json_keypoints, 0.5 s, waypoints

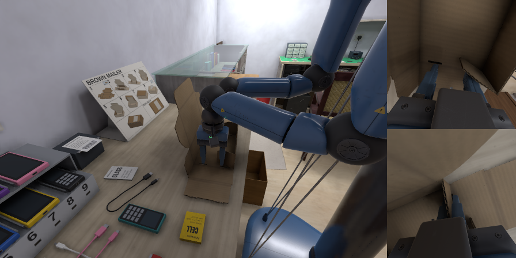R 460 -108 838, 28 -5 -96, -9 -100 3, 7. L 398 99 857, -2 0 -100, -99 -15 2, 52. Base. Camera 266 567 1266, 34 -79 -51, -93 -37 -3
{"right": {"points": [426.7, -101.3, 953.2, 461.1, -94.4, 837.6, 458.7, -120.8, 838.4]}, "left": {"points": [400.4, 98.8, 976.5, 361.9, 93.4, 857.4, 433.5, 104.3, 855.8]}, "base": [0.0, 0.0, 0.000]}

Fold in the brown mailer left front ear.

{"right": {"points": [423.0, -102.5, 946.3, 460.4, -97.6, 831.9, 458.6, -117.5, 832.2]}, "left": {"points": [391.8, 57.5, 974.5, 345.6, 50.1, 858.2, 416.8, 61.5, 851.8]}, "base": [0.1, -0.4, 0.000]}
